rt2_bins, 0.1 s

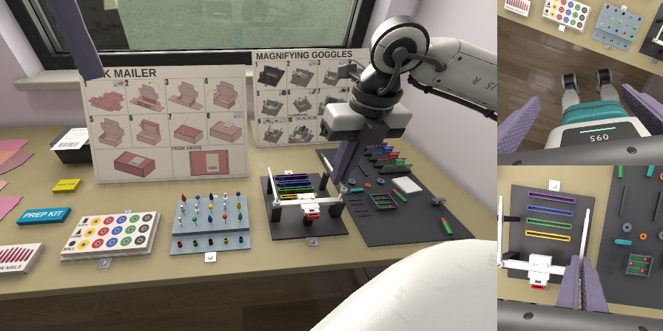R 322 -399 93, 6 -3 -100, -47 -88 0, 5. L 304 27 386, 0 0 -100, 0 -100 0, 128. Base. Head -33 40. Camera 141 -47 416, 64 -42 -64, -55 -84 0

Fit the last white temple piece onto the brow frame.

0 128 128 126 127 127 128 255 128 128 128 128 128 128 0 128 128 128 128 128
